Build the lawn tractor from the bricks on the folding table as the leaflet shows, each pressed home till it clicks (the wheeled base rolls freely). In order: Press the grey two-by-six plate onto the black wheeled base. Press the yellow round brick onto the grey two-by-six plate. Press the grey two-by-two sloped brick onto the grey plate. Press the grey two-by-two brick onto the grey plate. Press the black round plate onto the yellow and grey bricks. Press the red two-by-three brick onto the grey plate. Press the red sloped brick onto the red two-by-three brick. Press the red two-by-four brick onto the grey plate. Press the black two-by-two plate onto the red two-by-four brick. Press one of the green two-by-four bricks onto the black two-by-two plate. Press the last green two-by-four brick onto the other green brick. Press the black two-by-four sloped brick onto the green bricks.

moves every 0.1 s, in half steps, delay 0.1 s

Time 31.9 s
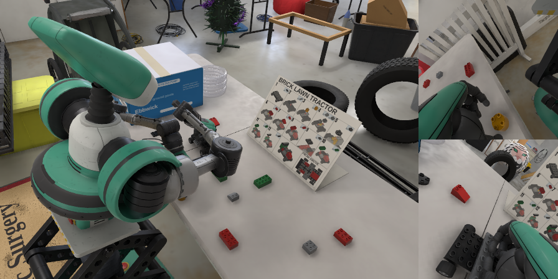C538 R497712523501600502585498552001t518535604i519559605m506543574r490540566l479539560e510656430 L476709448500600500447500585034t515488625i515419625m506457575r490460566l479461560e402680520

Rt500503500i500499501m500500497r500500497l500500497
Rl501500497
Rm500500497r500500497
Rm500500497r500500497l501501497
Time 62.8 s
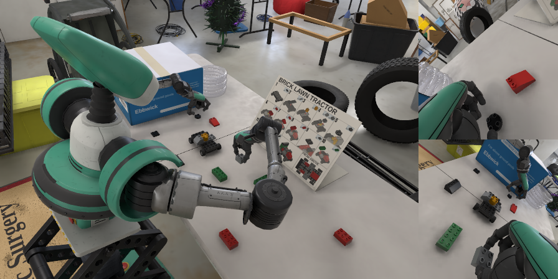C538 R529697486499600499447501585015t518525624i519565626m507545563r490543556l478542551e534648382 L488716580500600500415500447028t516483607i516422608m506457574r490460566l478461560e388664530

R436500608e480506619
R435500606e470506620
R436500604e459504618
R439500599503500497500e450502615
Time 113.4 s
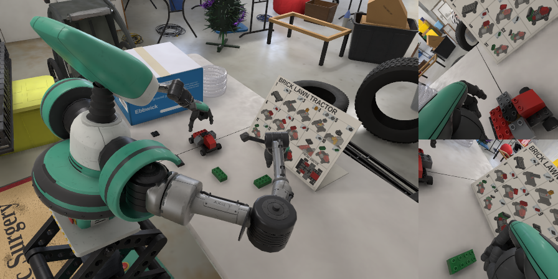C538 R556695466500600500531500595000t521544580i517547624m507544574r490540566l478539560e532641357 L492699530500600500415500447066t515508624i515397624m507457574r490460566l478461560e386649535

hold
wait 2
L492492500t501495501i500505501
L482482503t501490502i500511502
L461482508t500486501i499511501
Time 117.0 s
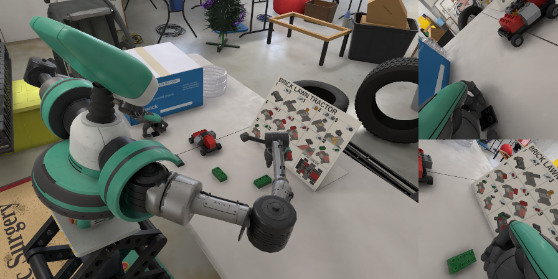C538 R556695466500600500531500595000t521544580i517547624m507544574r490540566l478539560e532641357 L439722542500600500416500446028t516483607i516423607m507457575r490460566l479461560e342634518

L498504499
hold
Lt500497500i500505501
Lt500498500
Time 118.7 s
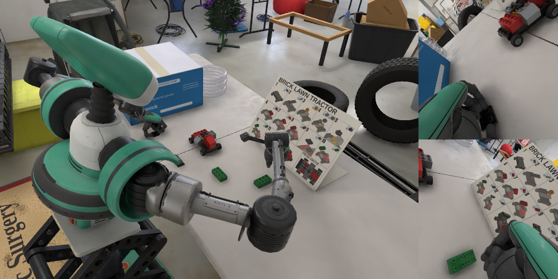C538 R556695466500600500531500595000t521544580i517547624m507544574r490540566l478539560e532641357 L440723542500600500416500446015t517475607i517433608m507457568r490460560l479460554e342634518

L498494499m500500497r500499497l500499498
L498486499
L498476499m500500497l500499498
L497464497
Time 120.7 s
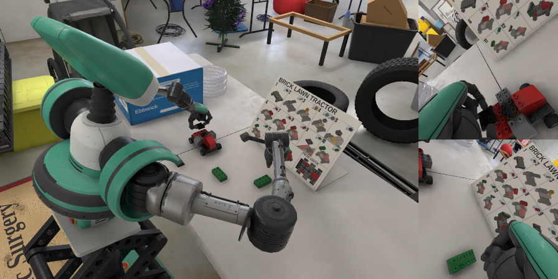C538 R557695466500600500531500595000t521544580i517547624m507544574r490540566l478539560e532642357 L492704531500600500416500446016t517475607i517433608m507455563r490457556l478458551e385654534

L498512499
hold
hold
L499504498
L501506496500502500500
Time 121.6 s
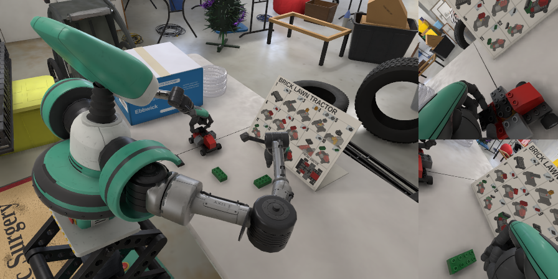C538 R556695466500600500531500595000t521544580i517547624m507544574r490540566l478539560e532642357 L492707530500600500415500447016t517475607i517433608m507455563r490457556l478458551e385655533

L499506498
L499506498
L498506499
L498508499
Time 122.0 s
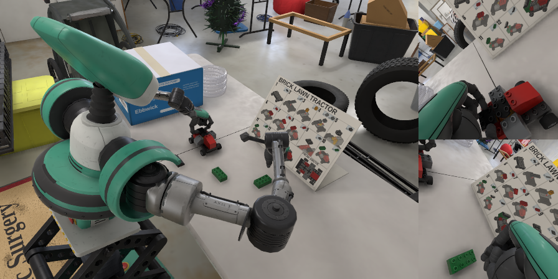C538 R556695466500600500531500595000t521544580i517547624m507544574r490540566l478539560e532642357 L492708530500600500415500447016t517475607i517433608m507455563r490457556l478458551e385656533

L498508499t499494497
L498506499
hold
hold
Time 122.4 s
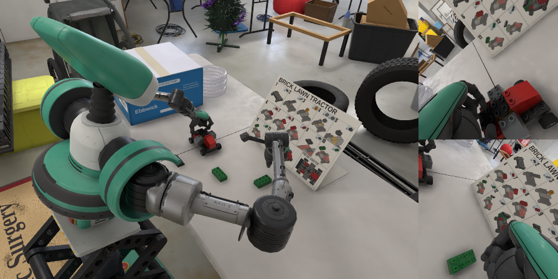C538 R556695466500600500531500595000t521544580i517547624m507544574r490540566l478539560e532641357 L492709530500600500415500447016t517475607i517433608m507455563r490457556l478458551e385656533

Lt499497499i501504499
Lt501500500i500501500
L496502499t500501500i500499500
Lt500502500i500498500
L498500499t499503500i499497500
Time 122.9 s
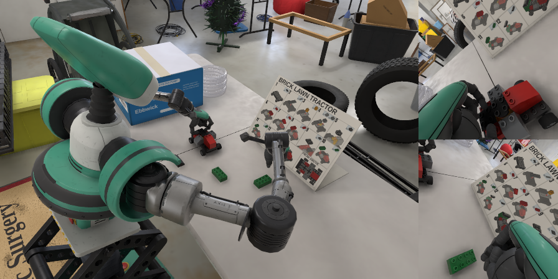C538 R556695466500600500531500595000t521544580i517547624m507544574r490540566l478539560e532642357 L492709530500600500415500447017t517476607i517432608m507455563r490457556l478458551e385656533

Lt499504500i499497500
L498496499t499504500i499494500m500501504r500502504l500502502
L498492499t500502500m500500506r500501504l501503503
L498486499i500498500m500500506r500502507l501502505
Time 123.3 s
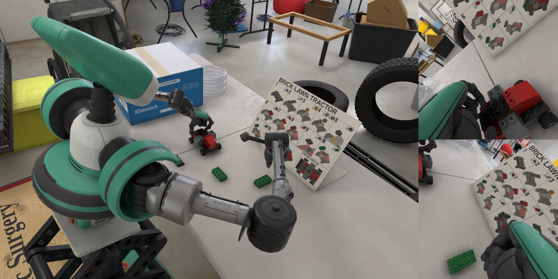C538 R556695466500600500531500595000t521544580i517547624m507544574r490540566l478539560e532642357 L492708530500600500415500447023t516480607i517427608m507456565r490458558l478459552e385656533

L498482499m500500506
L498488499m500501505r500500504
Lm500501504r500500502l500500502
Lr500500502
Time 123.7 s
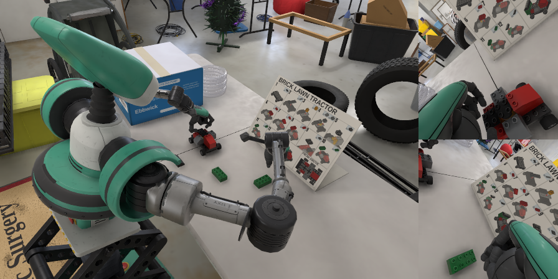C538 R556695466500600500531500595000t521544580i517547624m507544574r490540566l478539560e532642357 L492706530500600500415500447024t517480607i517426608m507456572r490459563l479461556e385655533

Ll500500502
Lt500496500i500503500m500500501r500501502l500500502
L498500499t501491500i501508500
Lt501488499i502512500
Li501508500
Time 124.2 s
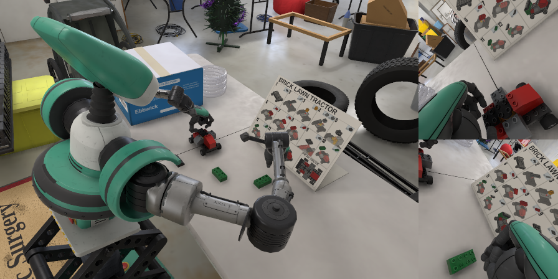C538 R556695466500600500531500595000t521544580i517547624m507544574r490540566l478539560e532642357 L492705530500600500415500447016t517475607i517431608m507456574r490460566l478461559e385655533

Lt500494500i500505500
Lt499505500i500501499
Lt500504499i501504498m500500498r500499498l501500499
Lt500502500i500501500m499500500r500499500l501500500
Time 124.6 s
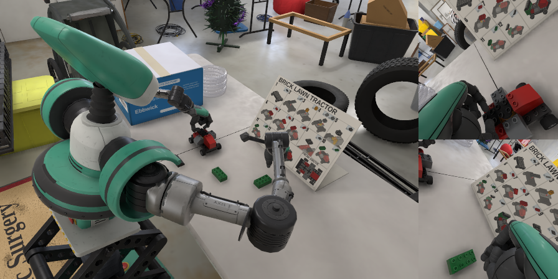C538 R556695466500600500531500595000t521544580i517547624m507544574r490540566l478539560e532642357 L492705530500600500415500447008t517470607i518438607m507456574r490460566l478461559e385655533

Lt500497500i500501501
Lt500496500m500500501r500500501l500500501
Lt500499500i500501500
Lt500497498i500504498m500500499r500500499l500500499
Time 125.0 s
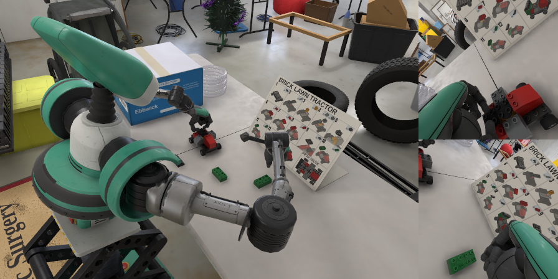C538 R556695466500600500531500595000t521544580i517547624m507544574r490540566l478539560e532642357 L492705530500600500415500447005t517469606i518439608m506457574r490459566l479461559e385655533

Lt501500500i500501500m500500501r500501500l501500500
L496504501t500497499i500502499m500500499r500500499l500500499
L497508503500498500500t500499501i500498501m500500501r500500501l500500501
L497510503
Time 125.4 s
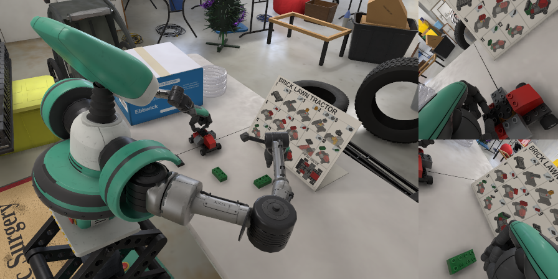C538 R556695466500600500531500595000t521544580i517547624m507544574r490540566l478539560e532642357 L492706530500600500415500447003t518467606i518441607m506457574r490460566l479461559e385655533

L498512499t500500501e516502500
L498514499
L496518499i499499501
L496522499
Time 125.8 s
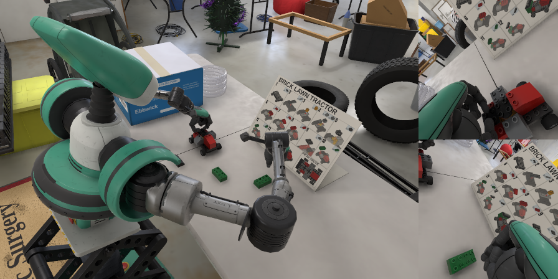C538 R556695466500600500531500595000t521544580i517547624m507544574r490540566l478539560e532641357 L492707531501600500416501446002t518466606i519440607m506457574r490460566l479461560e385655533

L496526499499500502500t500501501
Li499498502
L496522499t500501502
Li499497504
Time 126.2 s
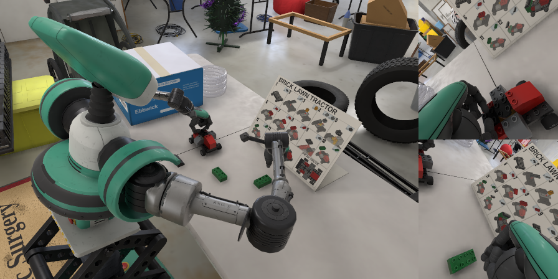C538 R556695466500600500531500595000t521544580i517547624m507544574r490540566l478539560e532641357 L492708531501600500416501446002t518466605i518441606m506457574r490460566l479461560e385655533

R498502501
L496520499t499506503i498493504
L494514500t499510504i497486504
L494508500t499512504i497484504
L496504499t499513504i497484504
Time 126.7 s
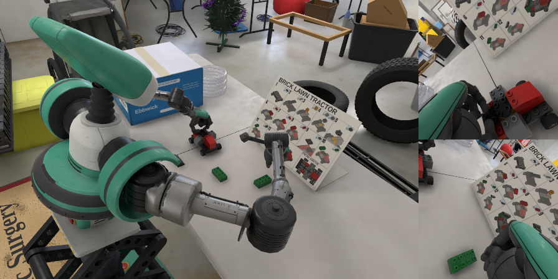C538 R556695466500600500531500595000t521544580i517547624m507544574r490540566l478539560e532642357 L492708531500600500416500446011t517470606i517430609m506457574r490460566l479461560e385655533

L498498499t499511502i500498499
L498488499t500503499i501505498
L498484499t500496498
L496480499
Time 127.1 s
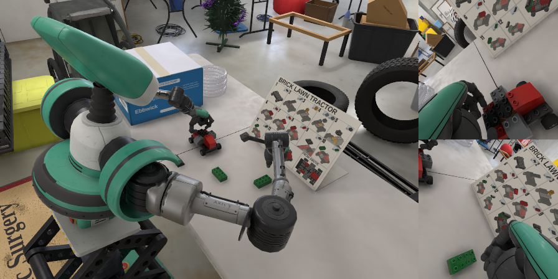C538 R556695466500600500531500595000t521544580i517547624m507544574r490540566l478539560e532641357 L492706531500600500416500446020t517479607i517430608m506457574r490460566l479461560e385655534

L498476499t500496499
L498470499i500501500
L498466499
L498472499
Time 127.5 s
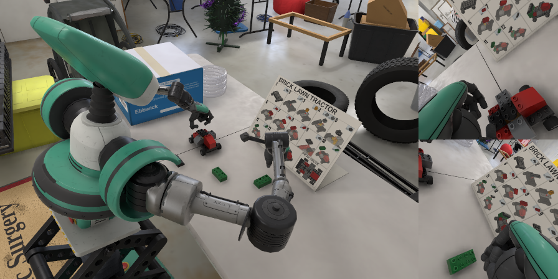C538 R556695466500600500531500595000t521544580i517547624m507544574r490540566l478539560e532641357 L492700531500600500416500446015t517475606i517431608m506457574r490460566l479461560e385653534

L498482499
L498490499
hold
hold
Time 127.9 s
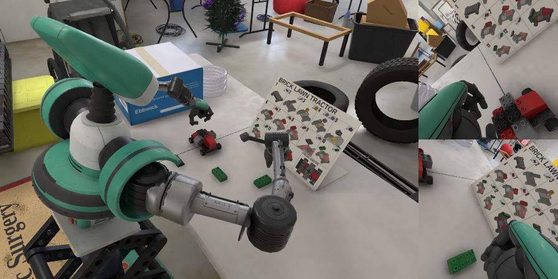C538 R556695466500600500531500595000t521544580i517547624m507544574r490540566l478539560e532641357 L492697531500600500416500446015t517475606i517431608m506457574r490460566l479461560e385652534

hold
Lt501501501i500499502
Lt501505508i498492510
Lt502519517i497478517
Lt499531516i499470514
Lt498530509i500476506
Lt498519501
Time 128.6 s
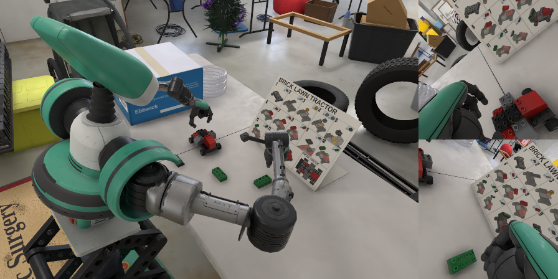C538 R556695466500600500531500595000t521544580i517547624m507544574r490540566l478539560e532641357 L492697531500600500416500446052t518498624i514404626m506457574r490460566l479461560e385652534

Lt498508498i500494498
Lt499504499
hold
hold
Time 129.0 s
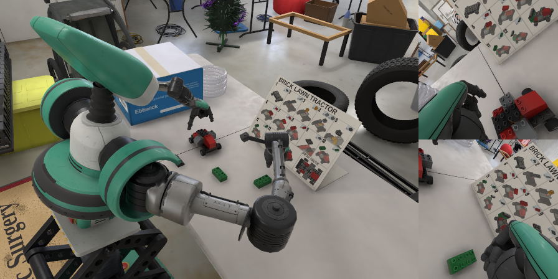C538 R556695466500600500531500595000t521544580i517547624m507544574r490540566l478539560e532641357 L492697531500600500416500446070t515512623i515395624m506457574r490460566l479461560e385652534

hold
L500496492500502500500t500492502i500508502
L502492483500508500500i500510503m500500499r500500499l500500499
L505492474500516500500t500488503i500513503m500500497r500500497l500500498
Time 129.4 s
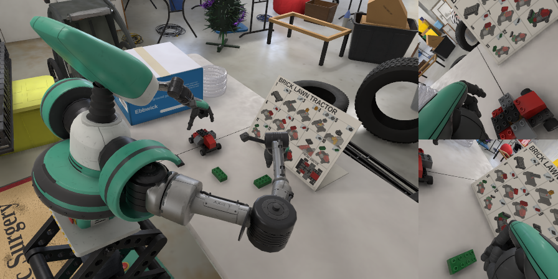C538 R556695466500600500531500595000t521544580i517547624m507544574r490540566l478539560e532641357 L492696529500600500414500449063t515507624i515401625m506457574r490460566l479461560e386652534

L509496464500524500500t500497500i500501500m500499500r500500499l501500500
L512498453500534500500t500497501i500503501m500499500l501500500
L516498444499540498500t500494501i501506501m500500498r500500498l500500498e529500501
L520498435499546498500t499502499i500498499m500501501r500500501l500500501
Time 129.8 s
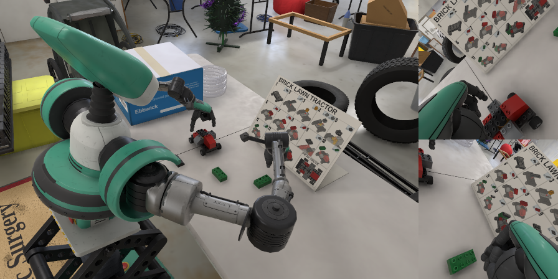C538 R556695466500600500531500595000t521544580i517547624m507544574r490540566l478539560e532641357 L496695520500600500405500470055t515502626i515407627m506456573r490460565l479461559e388651534

L521498430500552500500t500498500i500501500m500501500r499500500l499500500
L520502428500554500500t500495500i500504500m500500498r500500499l500499499
L520502426499554498500t500502499i500497499m500500501r500500501l500500501
L522500426498554499500t500501500i500499500m500500501r500500501l501500501
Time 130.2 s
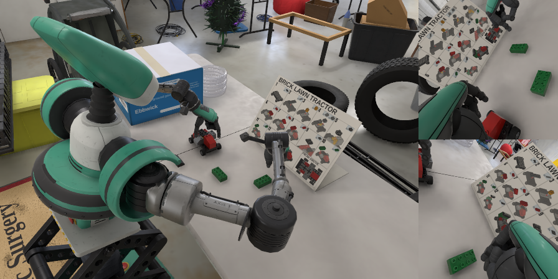C538 R556695466500600500531500595000t521544580i517547624m507544574r490540566l478539560e532641357 L501695504500600501401500510049t515498626i515410627m506457572r490460564l478460558e395653534

L522500426498554501500t500506499i500493499m500500503r500500502
L522500426500554500500
L522500426499554498500e568508484
L522504426499554498500e569508480
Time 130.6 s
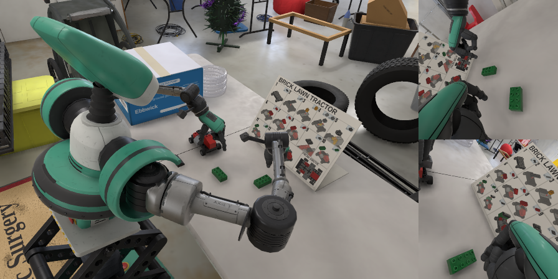C538 R556695466500600500531500595000t521544580i517547624m507544574r490540566l478539560e532642357 L506695489500600500413500549058t515503625i515403626m506457574r490460566l479461559e407654532

L519512431500552500500
L516526442498550501500
L511538456498544499500
L504544476499534498500
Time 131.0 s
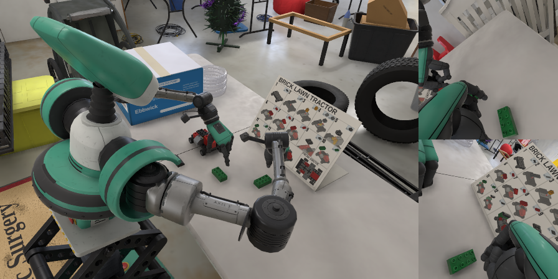C538 R556695466500600500531500595000t521544580i517547624m507544574r490540566l478539560e532641357 L510700476500600500437500578058t515504625i515403626m506457575r490460566l479461559e418658527

L500544492499524498500
L497538497500514500500
L496530499
L496518499
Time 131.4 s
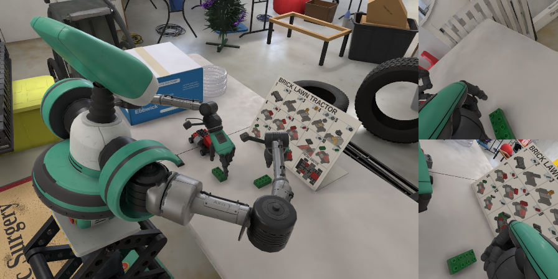C538 R556695466500600500531500595000t521544580i517547624m507544574r490540566l478539560e532641357 L511708475500600500447500585058t515504625i515403626m506457575r490460566l479461559e420661524

hold
hold
L496508499500498500500t500499500i500501500
L494518500t500496500i500503500
L494526500500498500500
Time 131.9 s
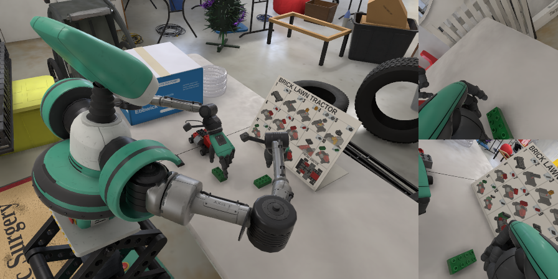C538 R556695466500600500531500595000t521544580i517547624m507544574r490540566l478539560e532641357 L510710475500600500446500584057t515503625i515404626m506457575r490460566l479461559e420663524

L496530501i500503500
L496528501t500497500i500503500
L496520499t500497500i500503500e509504494
L498514499i500503500
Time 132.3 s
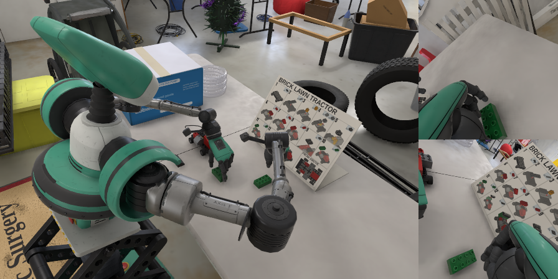C538 R556695466500600500531500595000t521544580i517547624m507544574r490540566l478539560e532641357 L510716475499600500446500584051t515499625i515408626m506457575r490460566l479461559e419664524

L498508499t500497500i500503500
Lt500497500i500503500
Li500503500
Lt500497500i500503500
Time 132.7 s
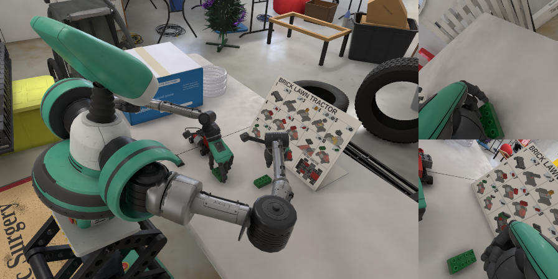C538 R556695466500600500531500595000t521544580i517547624m507544574r490540566l478539560e532641357 L510717475500600500446500584045t515495625i515412626m506457575r490460566l479461559e419664524

Li500503500
Lt500497500i500503500
Lt500497500i500503500
Li500503500
Lt500502500i500498500
Lt500495500i500506500m500500499r500500499l500500499
Lt501487499i501513499m500500497r500500497l500500497
Lt501480498i502520498
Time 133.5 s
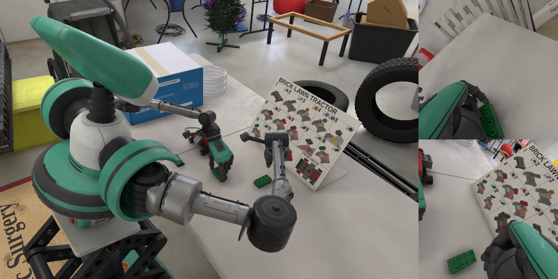C538 R556695466500600500531500595000t521544580i517547624m507544574r490540566l478539560e532641357 L510717475500600500446500584040t515492625i515416626m506456574r490460566l479461559e419664524

Li501518498m500500497r500500497
Lt500479497i501521497m500500497r500500497l501499498
Lm500500497l501499498
Lm500500497r500500497l501499498
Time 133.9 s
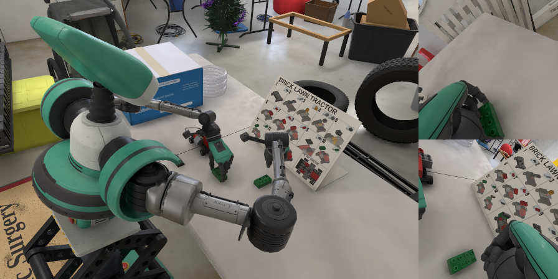C538 R556695466500600500531500595000t521544580i517547624m507544574r490540566l478539560e532641357 L510717475500600500446500584038t515490624i515417626m506456570r490460562l479460556e419664524

Lm500500497r500500497l500500498
hold
Lt501479498m500500497r500499497l500500498
hold
L498498499m500500497l500499498
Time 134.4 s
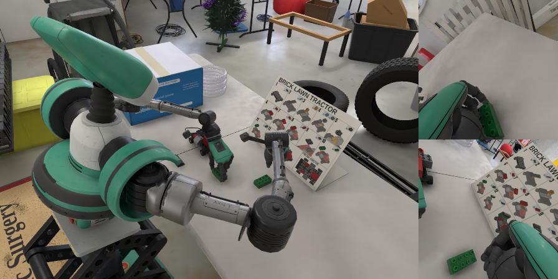C538 R556695466500600500531500595000t521544580i517547624m507544574r490540566l478539560e532641357 L510717475500600500446500584038t515490624i515417626m506456566r490459558l479460553e419664524

L498486499
L498472499500498500500m500499498r499499499
L498456499500490500500
R496500499 L496444499500480500500
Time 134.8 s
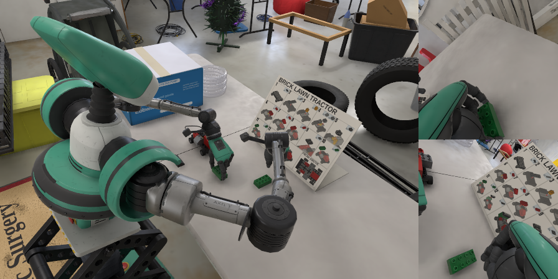C538 R556695466500600500531500595000t521544580i517547624m507544574r490540566l478539560e532641357 L510713475500600500444500583038t515490624i515417626m506456563r490458556l478459551e419662525

R489500507501498498500 L496432501502468499500
R479500516503494497500 L494426510502458499500
R467498525506492498500 L484438540500450500500
R458498536506492498500 L471456570500446500500e449474526
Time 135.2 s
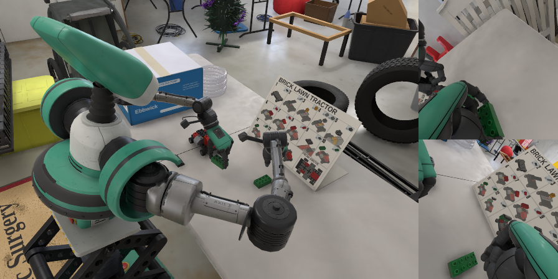C538 R554695469501600501529498596000t521544580i517547624m507544574r490540566l478539560e532642359 L509698477500600500424500565038t515490624i515417626m506455563r490458556l478459551e413656529

R445498550508490498500 L465476588500446500500e440480522
R433496559510486497500 L465494594500446500500e438488516
R423496568514484496500 L465502594500446500500
R419496575514482498500 L464504592501446502500
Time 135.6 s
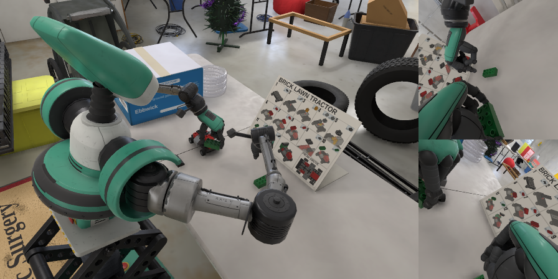C538 R542694480502600508520492598000t521544580i517547624m507544574r490540566l478539560e534644367 L502693497501600500404501529038t515490624i515417626m506455563r490458556l478459551e397652534

R415496578514480498500e506516577 L465502594501444502500
R415496578514482498500e503514580 L465500596500444500500
R415496578516482498500e496518580 L465502594500446500500
R415496576515482500500e490520581 L464504590500448500500
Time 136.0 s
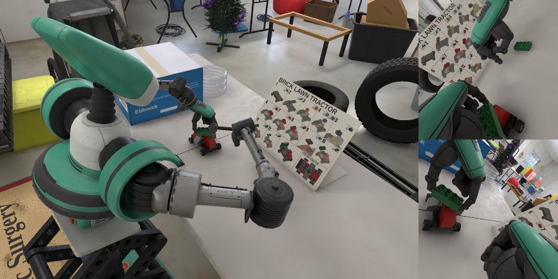C538 R524693498501598518506482598000t521544580i517547624m507544574r490540566l478539560e534647382 L495693518500600499401500488038t515490624i515418626m506455563r490458556l478459551e385650535

R419498569515482500500e488520578 L468514581501450502500
R428500563513484501500 L473528569502454501500
R442504553511488501500 L483542544502464499500
R453508541508490500500 L491548521500474500500
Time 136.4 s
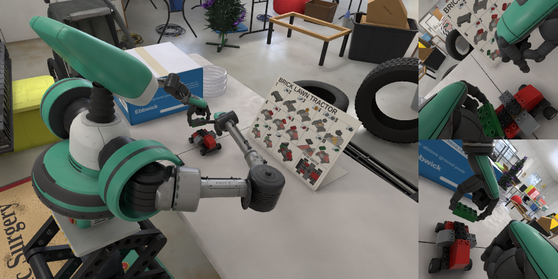C538 R508692514498596527494473596000t521544580i517547624m507544574r490540566l478539560e532650395 L489697535500600500412500453038t515490624i515418626m506455563r490458556l478459551e380650534

R467514525506494500500 L495544505
R481516513 L498532499502496499500
R490512503 L499518496
hold
